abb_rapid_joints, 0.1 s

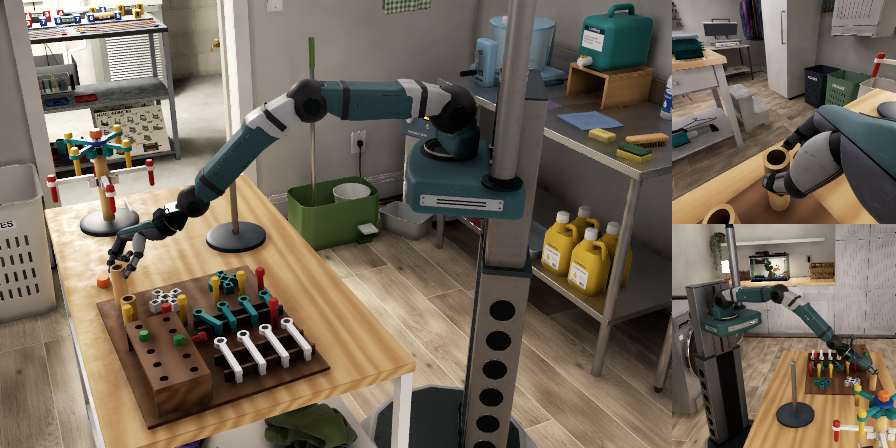R joints -20 77 58 -9 56, 798 309 110, 24 62 -75, 93 -36 0, 18, tips 15 24 125, 15 70 126, 7 44 74. Torso joints 778. Base. Camera 62 1657 978, 14 -88 -46, -99 -16 0
MoveAbsJ [-20.1,77.0,58.3,-9.0,55.8], vmax, fine, tool0;
g_MoveTo 17.8;
Set_thumb [15.2,23.8,124.9];
Set_index [14.8,69.5,125.7];
Set_middle [6.6,43.7,74.0];
Set_torso [778.3];
Set_base [0.0,0.0,0.0];

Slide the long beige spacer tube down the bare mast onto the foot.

g_MoveTo 1.4;
Set_thumb [16.2,35.8,121.9];
Set_index [16.8,57.5,122.7];
Set_middle [6.6,43.7,70.8];
